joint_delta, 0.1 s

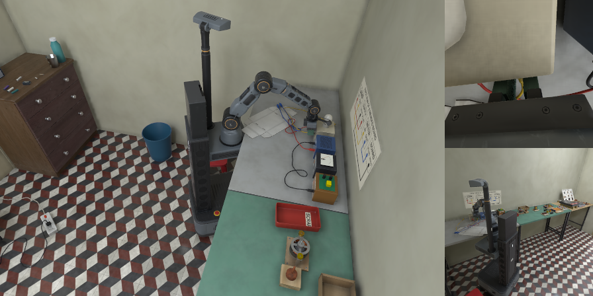R joints 18 26 96 -1 52 9, 531 -160 48, 11 -5 -99, -45 -89 0, 13. Torso joints 442. Base. Camera -318 -1351 1195, 17 71 -69, 97 -22 1

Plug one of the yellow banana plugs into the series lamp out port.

R500505489495489503487
